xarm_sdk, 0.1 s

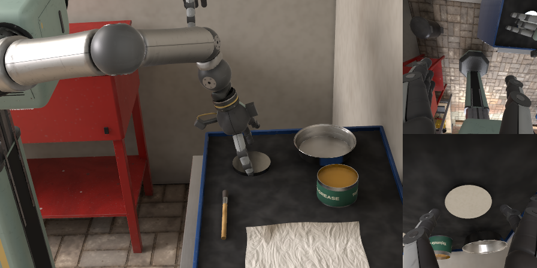R 604 -152 34, 29 1 -96, 1 100 1, 110, tips 0 -65 145, 23 101 130, 0 63 146, -23 101 130. L 473 109 297, 0 0 -100, 0 -100 0, 126, tips 0 76 145, 23 -74 147, 0 -74 147, -23 -74 147. Camera 638 -1482 953, -9 84 -54, 100 6 -8
right.set_servo_cartesian([604.4, -152.1, 33.8, 179.2, 17.1, 179.2])
right.set_gripper_position(738)
right.move_thumb(0.0, -64.5, 145.0)
right.move_index(23.0, 101.3, 130.4)
right.move_middle(0.0, 62.7, 146.3)
right.move_ring(-23.0, 101.3, 130.4)
left.set_servo_cartesian([473.2, 109.4, 297.0, -179.9, 0.1, 0.1])
left.set_gripper_position(850)
left.move_thumb(0.0, 75.8, 144.9)
left.move_index(23.0, -74.1, 146.5)
left.move_middle(0.0, -74.1, 146.5)
left.move_ring(-23.0, -74.1, 146.5)

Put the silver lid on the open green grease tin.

right.set_servo_cartesian([604.0, -152.9, 17.2, 179.2, 17.2, 179.2])
right.set_gripper_position(701)
right.move_thumb(0.0, -60.9, 145.5)
right.move_index(23.0, 102.5, 129.5)
right.move_middle(0.0, 56.6, 147.3)
right.move_ring(-23.0, 102.5, 129.5)
left.set_servo_cartesian([473.2, 109.3, 297.0, -179.9, 0.1, 0.1])
